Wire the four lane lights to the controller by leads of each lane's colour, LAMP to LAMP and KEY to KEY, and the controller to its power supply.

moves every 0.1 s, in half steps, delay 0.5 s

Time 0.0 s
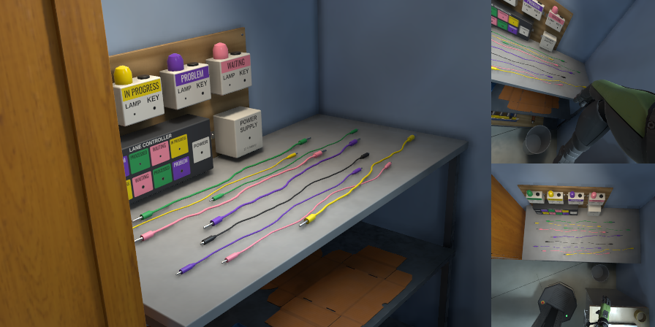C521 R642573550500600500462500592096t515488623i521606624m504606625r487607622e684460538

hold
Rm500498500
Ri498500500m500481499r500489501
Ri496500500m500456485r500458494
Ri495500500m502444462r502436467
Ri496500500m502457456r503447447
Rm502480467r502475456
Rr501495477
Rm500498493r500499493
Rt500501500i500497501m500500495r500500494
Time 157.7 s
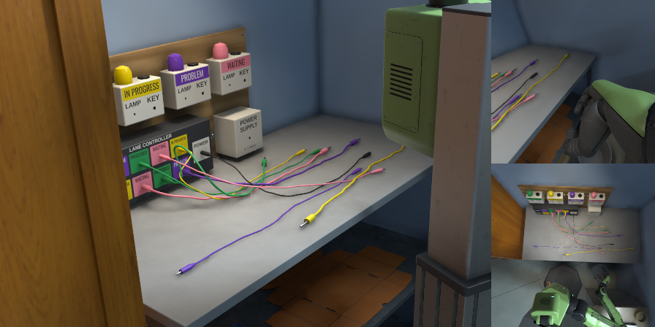C521 R614637596443581513543516589016t517525606i517569608m507543574r490541566e696567549

B500500568
B500500573
B500500578
B500500581
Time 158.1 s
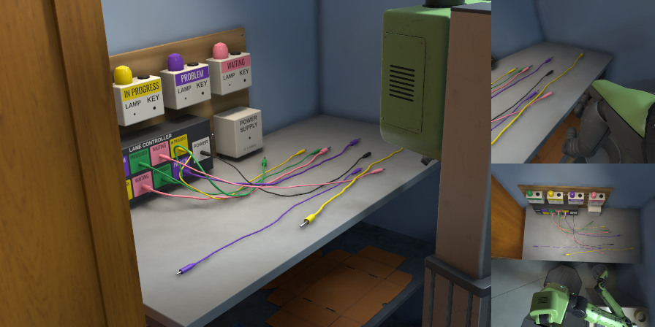C521 R601638598442581506532516593016t517525606i517569608m507544574r490541566e688567560

B500500583
B500500583
B500500584
B500500582
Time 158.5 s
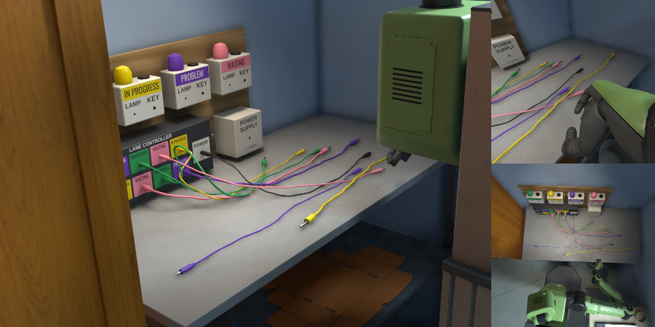C521 R582638599441581496516516597016t517525606i517569608m507543574r490541566e672567579

B500500580
B500500576
B500500572
B500500566
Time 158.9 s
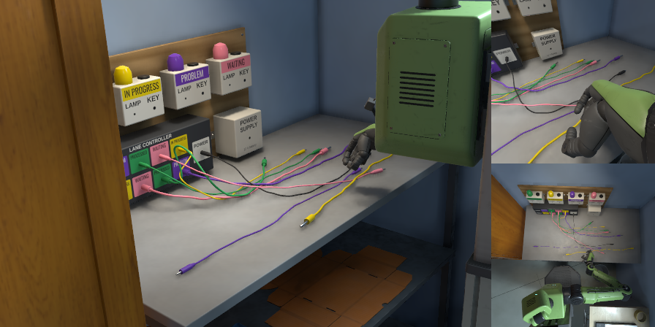C521 R552638594445581480489516598016t517525606i517569608m507543574r490541566e647567597

B500500559
B500500552
B500500544
B500500536
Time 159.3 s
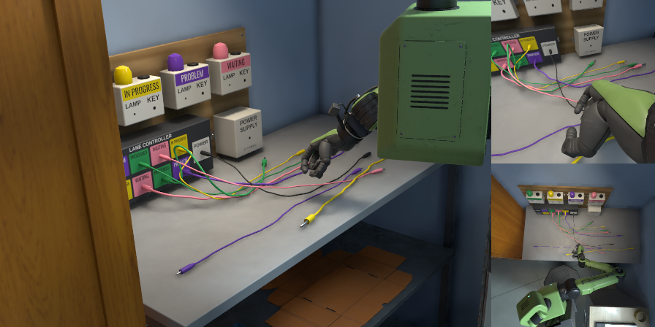C521 R530638584450581469469516594016t517525606i517569608m507544574r490541566e619567608

B500500527
B500500518
hold
hold
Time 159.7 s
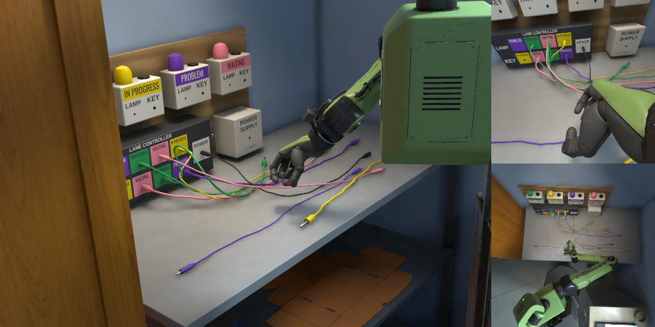C521 R511638571457581460450516585016t517525606i517569608m507543574r490541566e597567612

hold
R500498500 B500500500
R500490500e500490500
R500478500e502478499
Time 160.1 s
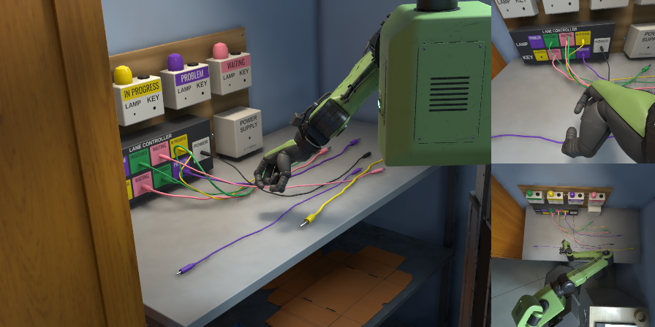C521 R504638564461581456443516581016t517525606i517569608m507544574r490541566e586567613

R502464499e502466499
R502452499e491450502
R500444500e480434507
R500446500e485440504
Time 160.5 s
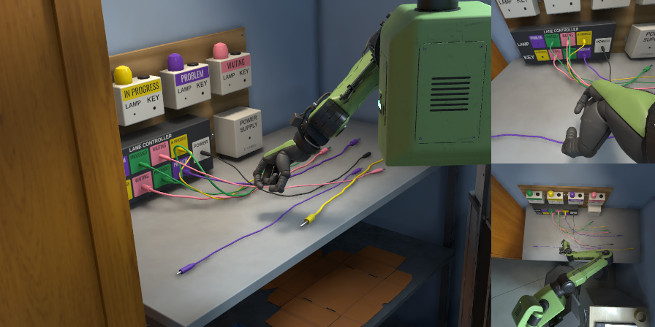C521 R504637564461581456443516580016t517525606i517569608m507543574r490541566e586567613

R500450500e494448502
R501452502e496452501
R503454503e500456500
R501454502e502456499
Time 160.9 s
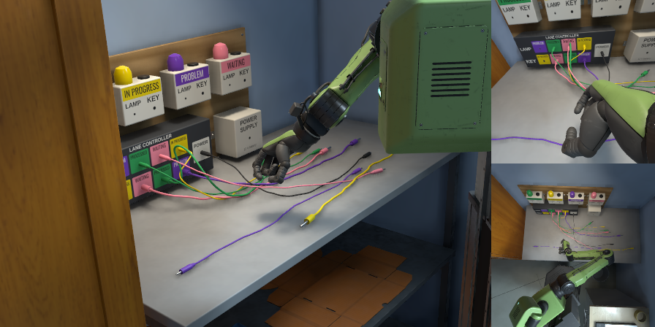C521 R504630563461581456443516580016t517525606i517569608m507543574r490541566e585560613

R501452502e500456500
R501454502e502458499
R501452502e500456500
R501452502e500454500
